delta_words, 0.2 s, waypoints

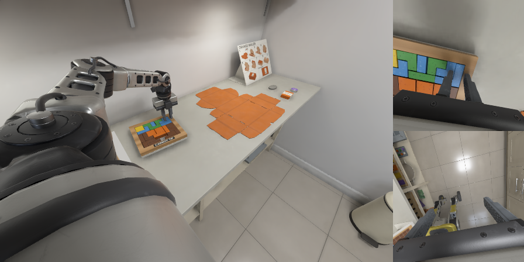R 413 106 -60, 0 100 0, 66 0 -75, 110. L -153 451 608, 0 100 0, 84 0 54, 25. Base. Head 49 42. Camera 499, 0 67 74, 100 0 0

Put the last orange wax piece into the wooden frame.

L up 6 near 2 cw 2 open 40 E500500
